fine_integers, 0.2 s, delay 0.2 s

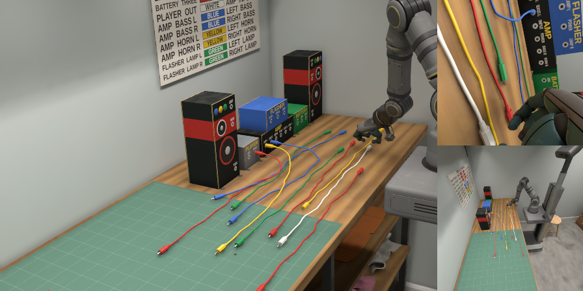R 368 -275 27, 4 -52 -85, 100 2 3, 11, tips 14 23 91, 15 56 92, 5 36 62. Base. Camera -164 1314 664, 54 -76 -35, -83 -56 -7
36830,-27484,2695,18911,19084,-4919,1060,1444,2287,9093,1486,5581,9188,502,3633,6234,0,0,0

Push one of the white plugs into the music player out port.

36150,-27396,636,18901,19084,-4914,1047,1435,2297,9092,1524,5561,9184,503,3638,6249,3,-23,0
